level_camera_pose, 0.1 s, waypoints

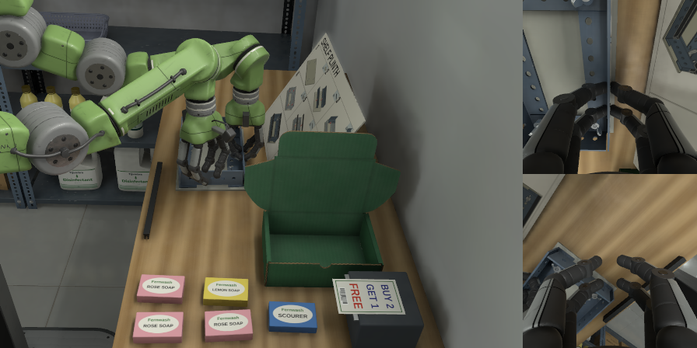R -77 702 908, 6 100 -8, -66 -3 -75, 19, tips 18 -18 147, 18 17 147, -18 17 147, -18 -17 146. L 4 750 1062, 1 100 0, 100 -1 6, 0, tips 19 5 146, 18 -8 145, -18 -7 145, -18 5 146. Base. Camera 791, 4 61 79, 100 -6 0
R481676477506600492434497425019t500500500i500500500m500500500r500500500 L501688515501600500600499506000t500500500i500500500m500500500r500500500 B500500500

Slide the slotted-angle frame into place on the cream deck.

R480675477506600492434498425019 L495687521500600501600500507000t500473483i500536475m500535475r500463473 B500500501
